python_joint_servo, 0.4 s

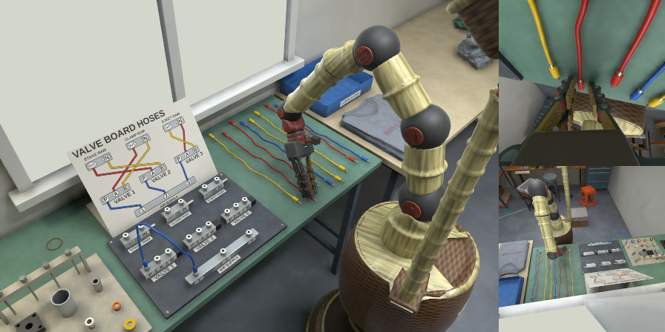R joints 14 16 24 107 14 72 -13, 368 -17 26, -53 37 -76, -25 -93 -27, 22. Torso joints 70. Base. Camera 23 892 1049, 39 -61 -69, -84 -54 -1
arm.servo_j([0.241, 0.271, 0.425, 1.865, 0.242, 1.257, -0.227])
arm.gripper.move(0.022)
torso.move(0.070)
base.move(0.000, 0.000, 0.000)

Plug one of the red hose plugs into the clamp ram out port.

arm.servo_j([0.241, 0.272, 0.428, 1.867, 0.245, 1.252, -0.231])
arm.gripper.move(0.000)
